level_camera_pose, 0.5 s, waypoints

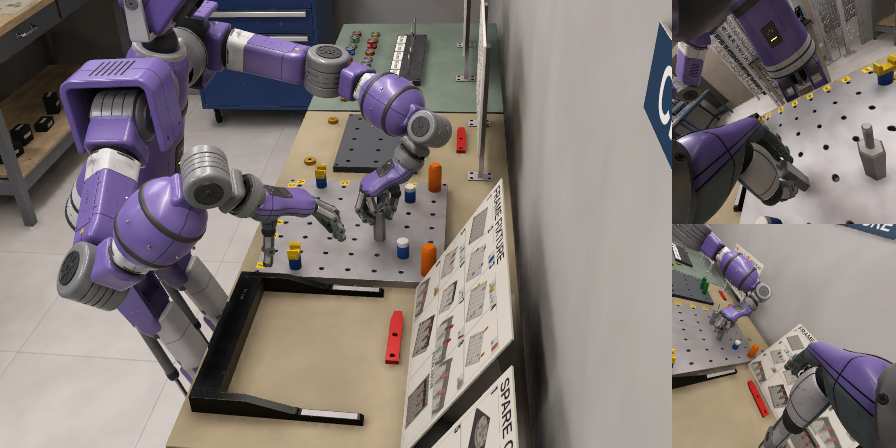R -94 681 976, 16 98 8, 88 -17 43, 96, tips 15 -12 123, 21 106 124, 4 106 125, -13 107 122. L 45 860 1323, 1 100 0, 98 -1 18, 23, tips 16 -27 124, 25 -64 126, 7 -66 126, -10 -43 56. Base. Camera 924, -3 55 83, 100 6 0
R476670494516598508588483543096t500500500i500500500m500500500r500500500 L511715581501600500598499518023t500500500i500500500m500500500r500500500 B500500500

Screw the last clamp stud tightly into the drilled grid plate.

R476670494516598508588483544096 L511715581500600501538499592030t499503500i498495500m499497500r500502509
